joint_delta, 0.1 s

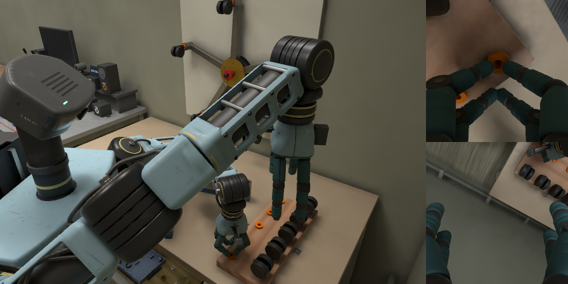R joints 131 -14 -102 27 -51 115 136, 474 35 397, 0 0 -100, 0 100 0, 112, tips 19 -66 131, 19 66 131, -19 66 131, -19 -66 131. L joints 58 59 -64 128 -105 102 -99, 368 215 47, -2 7 -100, -96 -29 0, 8, tips 19 13 129, 19 -11 129, -19 -5 130, -19 6 130. Torso joints 620. Base. Camera 409 -406 715, -13 88 -46, 99 14 -1

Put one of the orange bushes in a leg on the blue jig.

R500501500502500500501500 L514500513507522518506492t500491497i500516493m500518490r500482490 B500500500
